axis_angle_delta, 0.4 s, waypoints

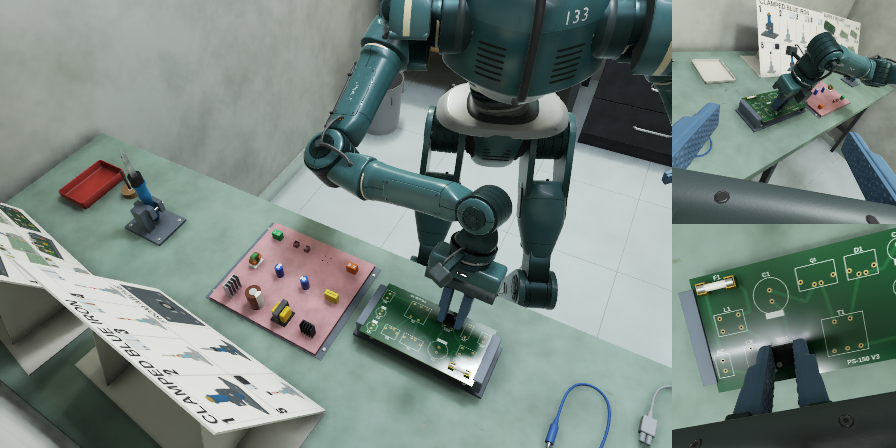R 524 -91 841, 29 -12 -95, -34 -94 1, 18. L 423 218 1039, 37 -90 -24, -91 -40 10, 110. Base. Camera 970 -136 1562, -64 -19 -74, -20 98 -8

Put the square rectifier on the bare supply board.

right position: 0.0 0.0 -0.7; rotation: 0.59 0.63 0.51 0.1; gripper: 0.0
base: 0.0 0.0 0.0
